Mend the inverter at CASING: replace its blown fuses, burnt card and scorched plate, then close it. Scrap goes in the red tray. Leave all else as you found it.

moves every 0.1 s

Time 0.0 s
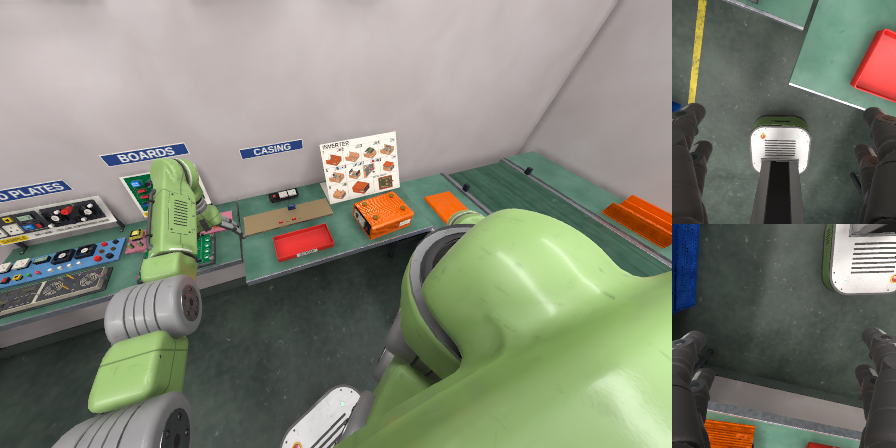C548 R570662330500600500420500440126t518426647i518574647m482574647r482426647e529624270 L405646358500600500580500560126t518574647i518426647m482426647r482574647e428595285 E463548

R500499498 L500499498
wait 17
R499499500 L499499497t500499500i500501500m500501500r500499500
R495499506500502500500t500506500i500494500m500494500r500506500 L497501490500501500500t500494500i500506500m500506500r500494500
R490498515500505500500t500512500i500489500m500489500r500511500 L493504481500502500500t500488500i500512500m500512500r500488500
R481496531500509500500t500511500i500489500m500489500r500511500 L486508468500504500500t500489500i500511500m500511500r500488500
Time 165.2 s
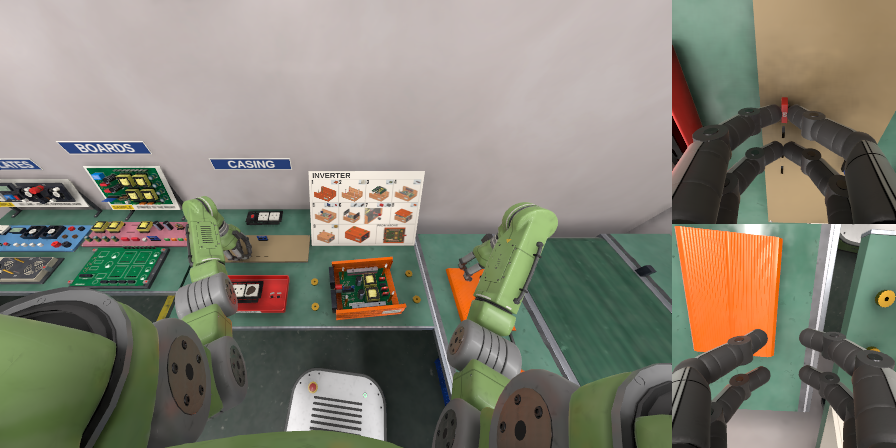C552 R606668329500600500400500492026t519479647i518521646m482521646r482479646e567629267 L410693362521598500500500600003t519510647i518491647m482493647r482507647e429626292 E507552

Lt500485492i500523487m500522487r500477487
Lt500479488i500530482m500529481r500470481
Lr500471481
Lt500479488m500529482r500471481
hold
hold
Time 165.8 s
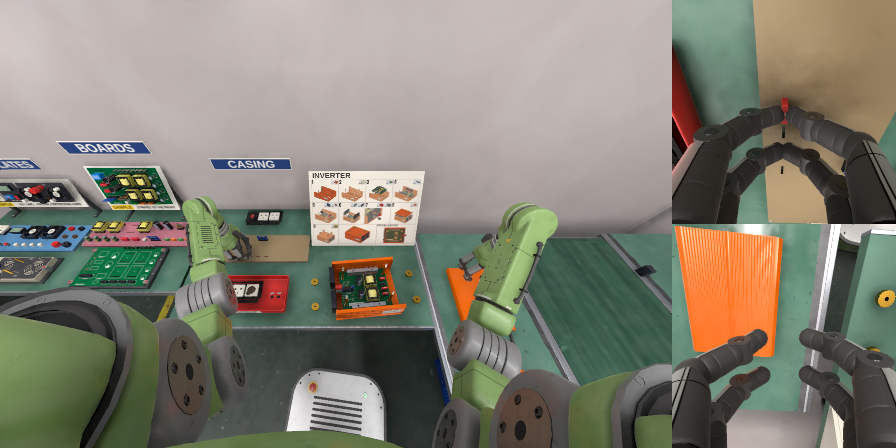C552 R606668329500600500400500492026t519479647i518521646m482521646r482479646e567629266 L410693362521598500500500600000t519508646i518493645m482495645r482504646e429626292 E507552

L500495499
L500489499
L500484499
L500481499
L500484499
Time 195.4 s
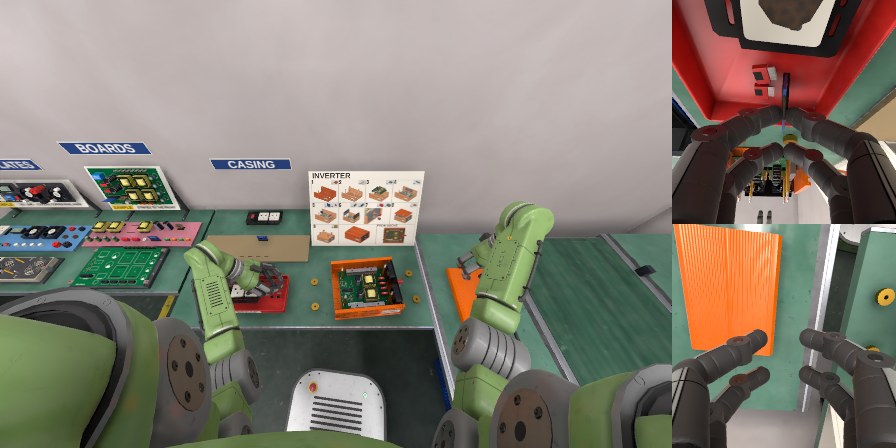C552 R605668330500600500400500491026t519479646i518521646m482521646r482479646e566622266 L447688328557582506489500599001t518508645i518491646m482492645r482508645e446639256 E507552

Lt500510501i500490500m500492501r500509501
Lt500508502i500493501m500492501
hold
Lm500497501
Lr500501500
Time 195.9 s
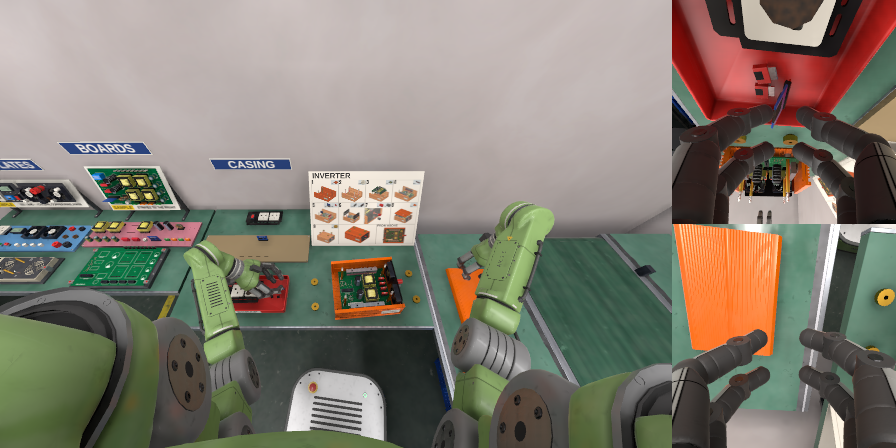C552 R605668330500600500400500491026t519479646i518521646m482521646r482479646e566623266 L446688328557582506489500599019t518517647i518483647m482484646r482516647e446639256 E507552

L500498499r500501500
L500486499
L499472499
L499466499
L500467499
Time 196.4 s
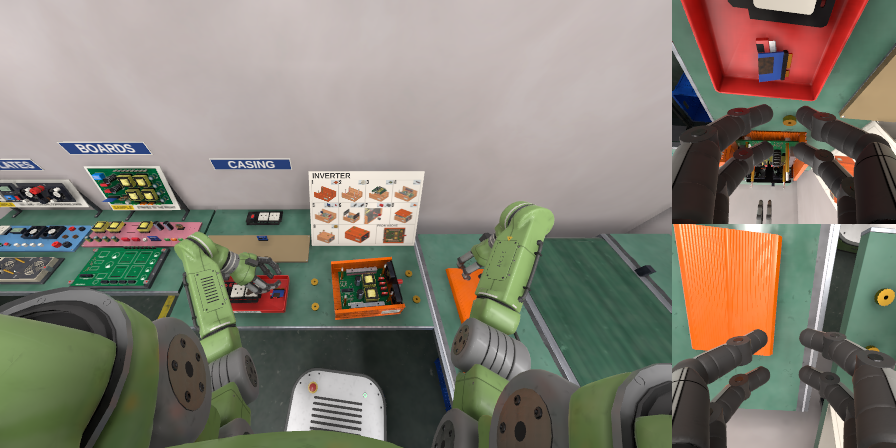C552 R605668330500600500400500491026t519479646i518521646m482521646r482479646e566623266 L446676328557582507489499599019t518517647i518483647m482483647r482517647e446636256 E507552

L501480499
L500493500
hold
hold
hold
hold
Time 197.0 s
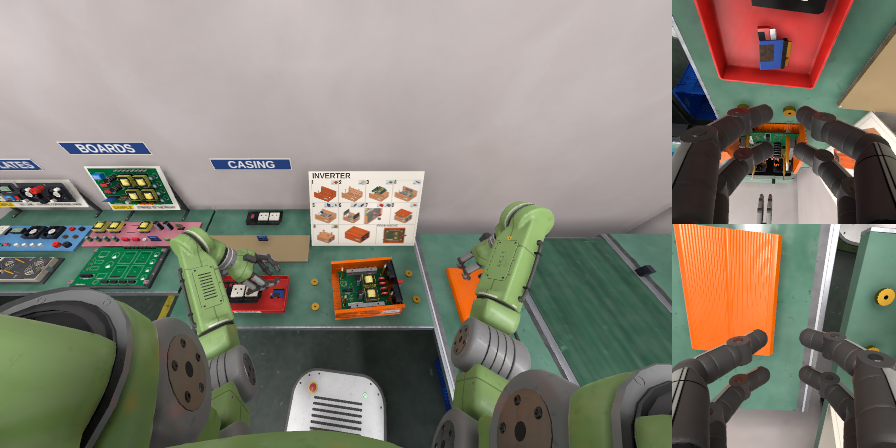C552 R605668330500600500400500491026t519479646i518521646m482521646r482479646e566623266 L446673329557582506489500599019t518517647i518483647m482483647r482517647e446633257 E507552

L500500498
L501500498
hold
hold
hold
L497500507500500502500t501497499i500504499m500504499r500496499
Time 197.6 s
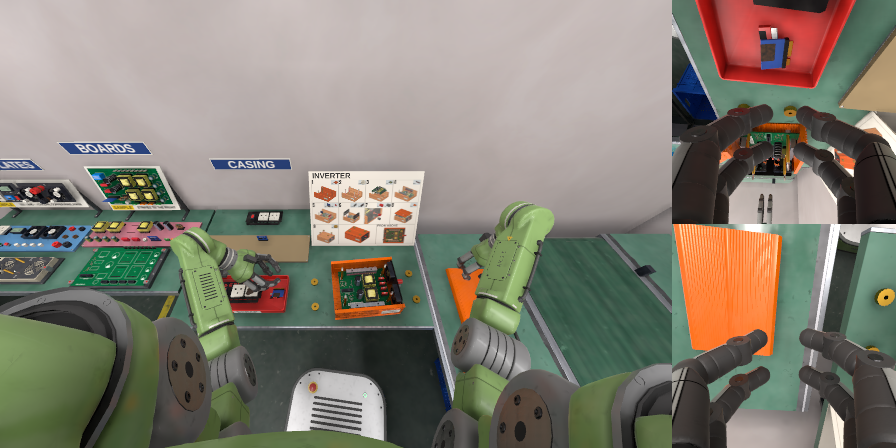C552 R605668330500600500400500491026t519479646i518521646m482521646r482479646e566623266 L447673328557582506489500599019t518517647i518483647m482483647r482517647e446633256 E507552

L493502517500501504500t501488495i500517493m500517493r500484493
L488504532500502507500t500497499i500505498m500505498r500496498
L483506546500503510500t500490496i500515493m500515493r500486494
L481507554500503511500t500505503i500492504m500492504r500507504
L481507556500503512500i500492504m500492504
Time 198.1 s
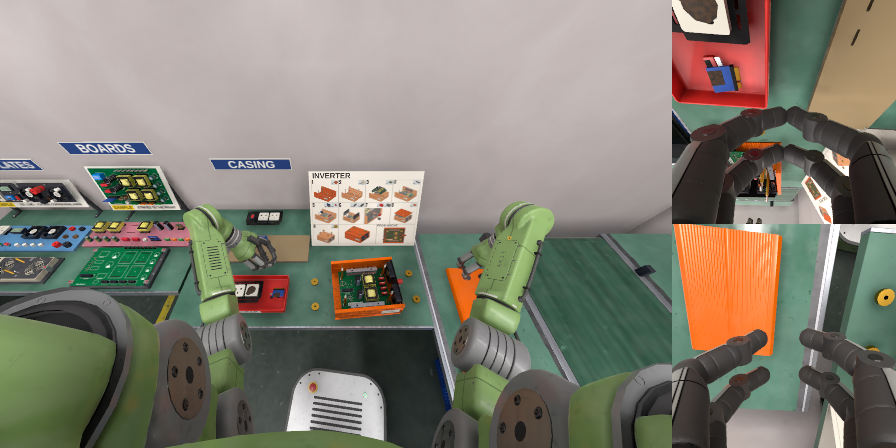C552 R605668330500600500400500491026t519479646i518521646m482521646r482479646e566623266 L440676348546589503494500600000t519509644i518494643m482493643r482507643e439632275 E507552

L481506555500503513500
L481506554501503513500
L482505550501502511500
L485504543501502510500
L489503530501502508500
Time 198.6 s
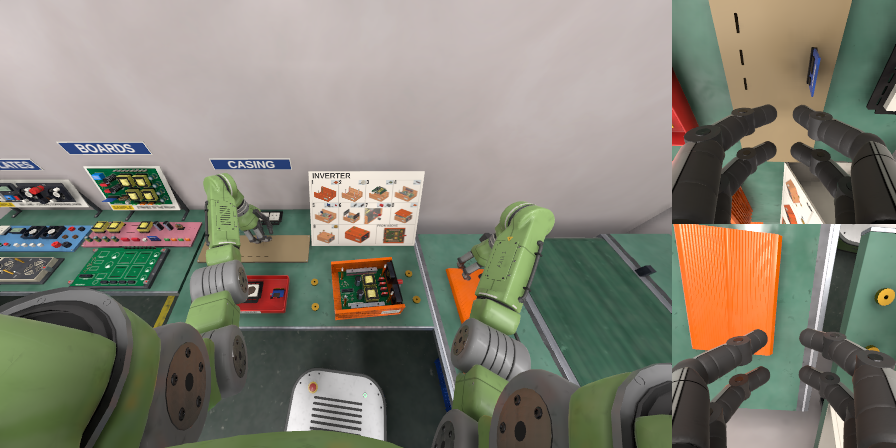C552 R605668329500600500400500491026t519479646i518521646m482521646r482479646e566623265 L430680375527596500500501600012t519515647i518486646m482486647r482514647e434622301 E507552

L493502518501501505500
L496501507
L499499501
hold
hold
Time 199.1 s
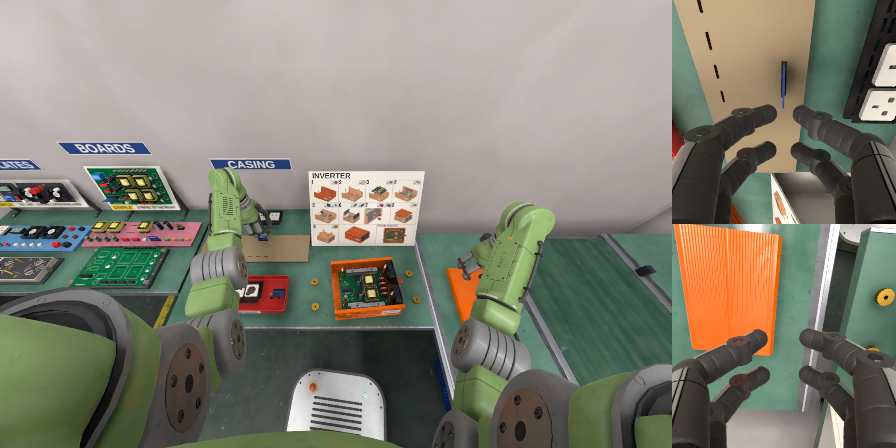C552 R605668329500600500400500491026t519479646i518521646m482521646r482479646e566623265 L428681381523597500501500600013t519515647i518486647m482486647r482514647e434620306 E507552

L501512498
L502523498
L502521498
L501513499500499501500
L500506499
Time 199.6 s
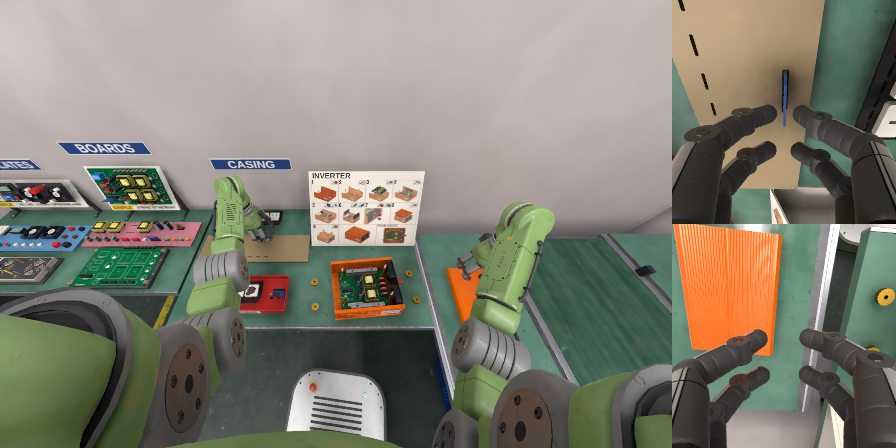C552 R605668329500600500400500491026t519479646i518521646m482521646r482479646e566622265 L429689380522597500500500600013t519515647i518486647m482486647r482514647e434622306 E507552

hold
hold
Lt500497500i500503500m500503500r500497500
Lt500495500i500505500m500506500r500495500
Lt500495500r500495500
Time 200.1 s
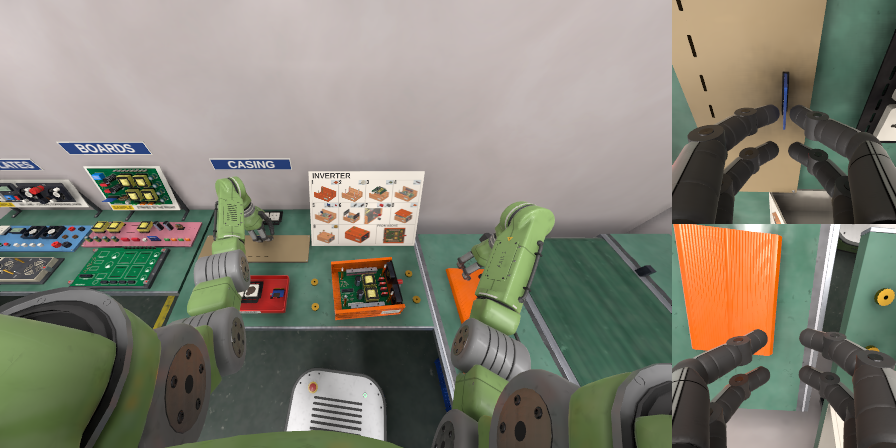C552 R605668329500600500400500491026t519479646i518521646m482521646r482479646e566622265 L429690380522598500500500600006t519511647i518489647m482489647r482511647e434623306 E507552

Lt500495500i500505500m500506500r500495500
Lt500495500i500505500m500506500r500495500
Lt500495500i500505500r500495500
Lt500493496i500511494m500511494r500489494
Lt500485491i500523487m500522487r500478487
